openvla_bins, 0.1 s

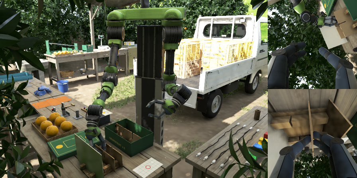R -189 356 1167, 42 91 -3, 70 -30 65, 1, tips 0 -10 146, 12 8 147, -12 7 148. L 93 124 1167, -97 16 -17, 18 97 -13, 32, tips 0 25 146, 12 -24 147, -12 -24 147. Base. Camera 1590, -1 -95 -30

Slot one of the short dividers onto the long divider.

128 123 126 128 128 128 0 128 131 126 128 126 126 128 125 126 124 128 119 135 114 138 65 128 128 128 128 128 128 128 128 128 128 128 128
